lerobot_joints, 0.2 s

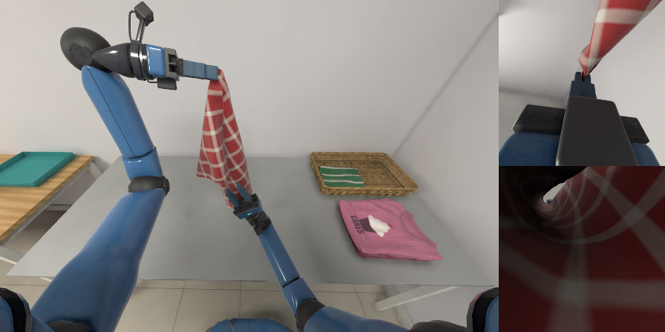R joints -23 9 87 155 -72 -12, 468 51 1171, 4 46 89, -12 88 -45, 33. L joints 11 69 107 85 -102 -167, 544 86 1503, 26 -94 -21, 90 31 -30, 3. Torso joints 668. Base. Head 0 42. Camera 114 0 1601, 74 0 -67, 0 -100 0
{"right_j1.pos": -23.4, "right_j2.pos": 9.0, "right_j3.pos": 86.7, "right_j4.pos": 154.8, "right_j5.pos": -72.1, "right_j6.pos": -11.6, "right_grip.pos": 35, "left_j1.pos": 11.2, "left_j2.pos": 68.9, "left_j3.pos": 106.5, "left_j4.pos": 84.9, "left_j5.pos": -101.7, "left_j6.pos": -166.6, "left_grip.pos": 3, "t1.pos": 667.9, "forward.pos": 0.0, "left.pos": 0.0, "turn_left.pos": 0.0, "pan.pos": 0.0, "tilt.pos": 42.0}

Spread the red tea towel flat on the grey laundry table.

{"right_j1.pos": -24.0, "right_j2.pos": 10.8, "right_j3.pos": 84.4, "right_j4.pos": 155.8, "right_j5.pos": -73.3, "right_j6.pos": -21.0, "right_grip.pos": 35, "left_j1.pos": 11.2, "left_j2.pos": 68.9, "left_j3.pos": 106.5, "left_j4.pos": 84.9, "left_j5.pos": -101.7, "left_j6.pos": -166.7, "left_grip.pos": 0, "t1.pos": 667.9, "forward.pos": 0.0, "left.pos": -0.1, "turn_left.pos": 0.0, "pan.pos": 0.0, "tilt.pos": 42.2}
